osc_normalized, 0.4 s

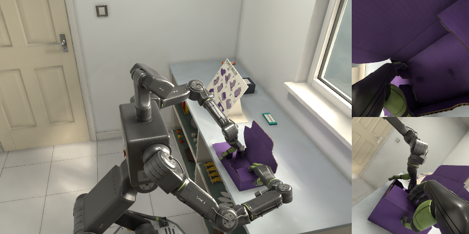R 516 -106 834, -5 61 -79, -4 79 61, 40, tips 15 19 124, 21 74 125, 5 73 125, -12 69 122, -28 71 109. L 489 88 792, -29 11 -95, -93 -25 26, 96, tips 15 23 117, 25 -117 117, 1 -118 119, -12 -117 116, -28 -112 97. Base. Camera -123 -1035 1905, 22 80 -56, 97 -25 1

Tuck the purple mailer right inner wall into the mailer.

[0.003, 0.019, -0.056, -0.352, -0.020, 0.001, 0.22, -0.001, 0.011, 0.001, 0.000, -0.007, 0.000, 0.000, 0.000, 0.000, 0.000, 0.000, 0.000, 0.000, 0.000, 0.000, 0.000, 0.000, 0.000, 0.000, 0.000, 0.000, -1.00, 0.000, 0.000, 0.000, -0.019, 0.009, 0.003, 0.009, 0.003, 0.001, 0.000, 0.000, 0.000, 0.000, 0.000, 0.000, 0.000, 0.000, 0.000]
